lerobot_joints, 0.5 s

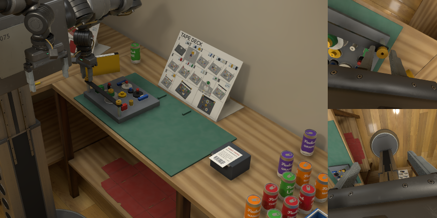R joints 130 7 -86 128 -69 35 -141, 316 -30 534, 0 0 -100, 0 -100 0, 110. L joints -49 71 -95 112 62 -24 152, -191 452 125, 0 0 -100, -99 -12 0, 34. Torso joints 926. Base. Camera 1506 -687 1335, -59 57 -57, 70 72 0
{"right_j1.pos": 129.7, "right_j2.pos": 6.6, "right_j3.pos": -86.3, "right_j4.pos": 127.6, "right_j5.pos": -69.1, "right_j6.pos": 35.3, "right_j7.pos": -140.9, "right_grip.pos": 100, "left_j1.pos": -49.4, "left_j2.pos": 71.0, "left_j3.pos": -95.3, "left_j4.pos": 112.4, "left_j5.pos": 62.4, "left_j6.pos": -23.8, "left_j7.pos": 152.2, "left_grip.pos": 31, "t1.pos": 926.0, "forward.pos": 0.0, "left.pos": 0.0, "turn_left.pos": 0.0}

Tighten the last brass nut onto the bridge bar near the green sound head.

{"right_j1.pos": 129.8, "right_j2.pos": 6.6, "right_j3.pos": -86.3, "right_j4.pos": 127.6, "right_j5.pos": -69.1, "right_j6.pos": 35.3, "right_j7.pos": -140.8, "right_grip.pos": 100, "left_j1.pos": -49.1, "left_j2.pos": 71.0, "left_j3.pos": -95.6, "left_j4.pos": 112.2, "left_j5.pos": 62.4, "left_j6.pos": -23.8, "left_j7.pos": 142.7, "left_grip.pos": 0, "t1.pos": 926.0, "forward.pos": 0.0, "left.pos": 0.3, "turn_left.pos": 0.0}
